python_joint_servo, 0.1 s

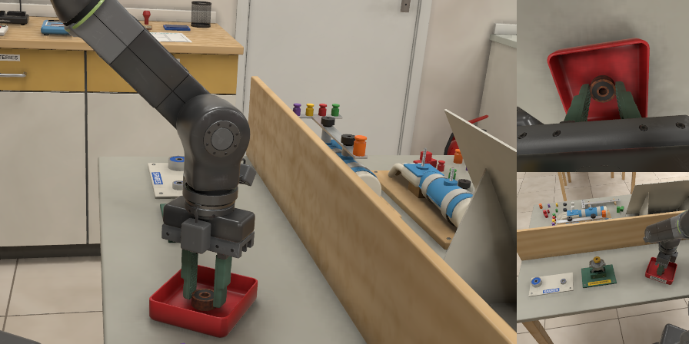R joints 48 25 108 0 46 134, 253 -316 24, 0 0 -100, -4 -100 0, 34. Torso joints 324. Camera -522 -662 493, 89 32 -33, 36 -93 7
arm.servo_j([0.843, 0.445, 1.893, -0.003, 0.808, 2.341])
arm.gripper.move(0.034)
torso.move(0.324)

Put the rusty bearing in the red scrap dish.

arm.servo_j([0.843, 0.449, 1.895, -0.003, 0.802, 2.341])
arm.gripper.move(0.024)
